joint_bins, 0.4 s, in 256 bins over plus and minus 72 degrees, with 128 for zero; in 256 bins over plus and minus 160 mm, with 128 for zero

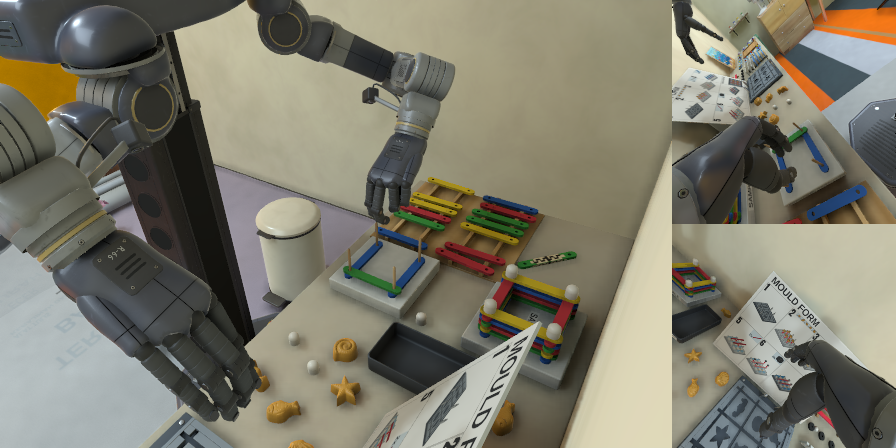R joints 99 74 -53 103 82 -91 -3, 371 -472 1053, 0 0 -100, 100 0 0, 96, tips 15 -12 123, 21 106 124, 4 106 125, -13 107 122, -28 104 102. L joints 35 62 -77 102 87 -78 -40, 375 9 907, 1 0 -100, 19 98 0, 21, tips 15 -28 125, 24 -65 125, 6 -65 125, -10 -40 66, -22 -39 59. Torso joints 546. Base. Camera 629 -660 1397, -38 72 -58, 90 43 -7

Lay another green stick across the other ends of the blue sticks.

128 128 128 128 128 128 128 255 128 128 128 128 128 128 128 128 128 128 128 128 128 128 128 156 122 124 130 133 120 106 58 128 128 128 128 128 128 128 128 128 128 128 128 128 128 128 128 128 128 128
